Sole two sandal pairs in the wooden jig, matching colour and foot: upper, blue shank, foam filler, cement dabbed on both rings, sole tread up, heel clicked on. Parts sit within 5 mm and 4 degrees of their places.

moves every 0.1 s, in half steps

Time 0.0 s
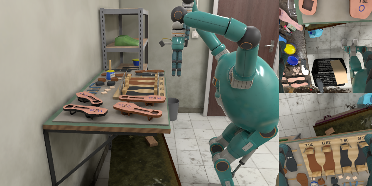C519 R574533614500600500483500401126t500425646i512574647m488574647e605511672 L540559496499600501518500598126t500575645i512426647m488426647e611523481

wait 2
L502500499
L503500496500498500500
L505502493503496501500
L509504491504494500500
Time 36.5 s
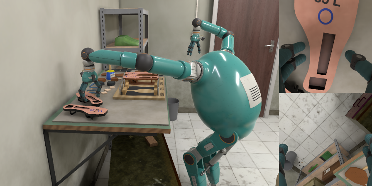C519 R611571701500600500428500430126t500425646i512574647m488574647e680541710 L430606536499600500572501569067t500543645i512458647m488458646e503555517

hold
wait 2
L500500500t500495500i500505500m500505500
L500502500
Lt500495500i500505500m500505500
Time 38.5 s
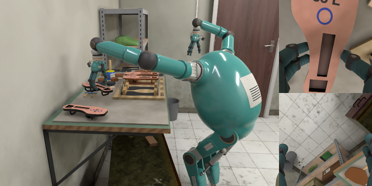C519 R611571701500600500428500430126t500425646i512574647m488574647e680541710 L443592547499600500562501579049t500533645i512466646m488467646e508551512

L572458561500476500500
L572462561500476500500
L573466563500474500500
L576480564502474499500
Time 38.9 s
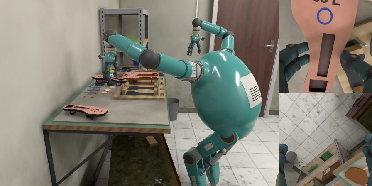C519 R611571701500600500428500430126t500425646i512574647m488574647e680541710 L459584560498600499546502589049t500533645i512466646m488467646e511549510

L578492567502474499500
L578498567502472499500e490506507
L578500567500472500500
L577500565500474500500
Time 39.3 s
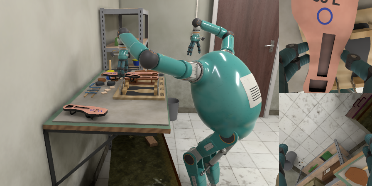C519 R611571701500600500428500430126t500425646i512574647m488574647e680541710 L476583575497600499527501596049t500533645i512466646m488467646e509550512

L577502565502474499500
L577506565502474499500
L574514565500474500500
L569530560501476502500
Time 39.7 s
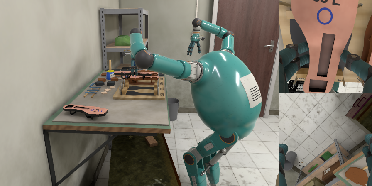C519 R611571701500600500428500430126t500425646i512574647m488574647e680541710 L493584589497600499508501600049t500533645i512466646m488467646e503551519

L560542552503478501500
L540542535502484499500
L521534518
L507518505
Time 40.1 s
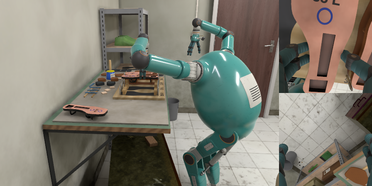C519 R611571701500600500428500430126t500425646i512574647m488574647e680541710 L502593597497600500497500600049t500533645i512466646m488467646e499553525

hold
hold
L500500500500498500500
hold
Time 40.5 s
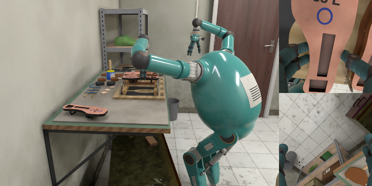C519 R611571701500600500428500430126t500425646i512574647m488574647e680541710 L502594597497600500497500600049t500533645i512466646m488467646e499553524

hold
L501504502504502498500
L504510503508504498500
L503514501508504498500
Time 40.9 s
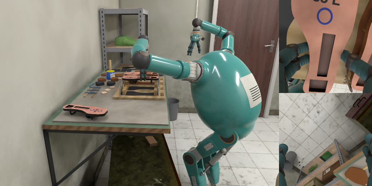C519 R611571701500600500428500430126t500425646i512574647m488574647e680541710 L503595597498600503498497600049t500533645i512466646m488467646e500553523

L503516501506504499500
L501518502
L500518500
L500518500
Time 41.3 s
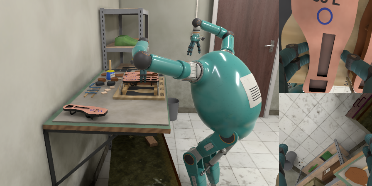C519 R611571701500600500428500430126t500425646i512574647m488574647e680541710 L503599598499600505500495600049t500533645i512466646m488467646e502553520

L500516500
L500514500
L500512500
hold
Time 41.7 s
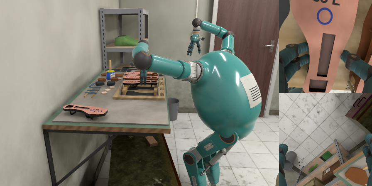C519 R611571701500600500428500430126t500425646i512574647m488574647e680541710 L503602598499600505500495600049t500533645i512466646m488467646e502553520

hold
Lt500475493i500521495m500519496
Lt500491498i500507499m500507499
Lt500501500i500499500m500499500
L500498500t500502500i500498500m500498500
L500486500t500503500i500497500m500497500
L498472496500498500500t500503500i500496500m500496500
